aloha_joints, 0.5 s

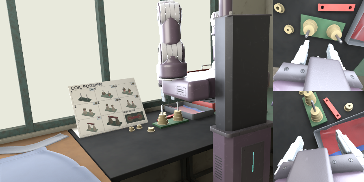R joints 26 52 2 129 -106 -42 -4, 338 -165 149, 6 68 -73, 99 -11 -2, 93. L joints -27 4 59 96 2 19 30, 328 49 157, 1 -2 -100, 8 -100 2, 52. Torso joints 780. Base. Camera -832 747 460, 90 -39 -18, -41 -91 -7
[-0.471, 0.075, 1.032, 1.676, 0.033, 0.339, 0.524, 0.55, 0.447, 0.912, 0.035, 2.259, -1.858, -0.727, -0.063, 0.98, 0.780, 0.000, 0.000, 0.000]

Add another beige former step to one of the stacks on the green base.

[-0.169, -0.067, 1.138, 1.811, 0.035, 0.248, 0.220, 0.55, 0.447, 0.922, 0.023, 2.265, -1.853, -0.725, -0.068, 0.98, 0.781, 0.000, 0.000, 0.000]
